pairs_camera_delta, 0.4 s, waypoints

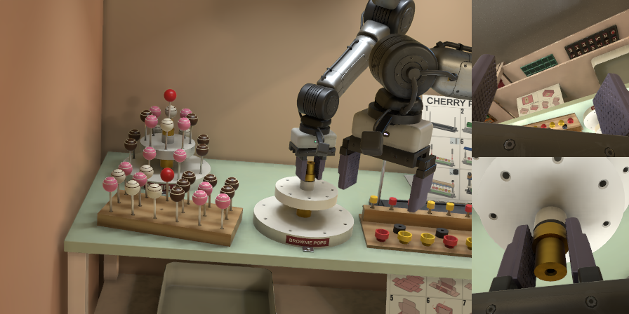R 171 37 1655, -8 94 34, -96 2 -28, 30. L 201 44 973, -8 94 34, -80 -27 54, 94. Base. Camera 724, 8 -94 -34

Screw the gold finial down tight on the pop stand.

R: position x=+0 y=+1 z=-2 rotation rx=-2.2 ry=+25.8 rz=+9.5 grip=-9 | L: position x=+0 y=+0 z=+0 | base forward=+0 left=+0 turn_left=+0.0
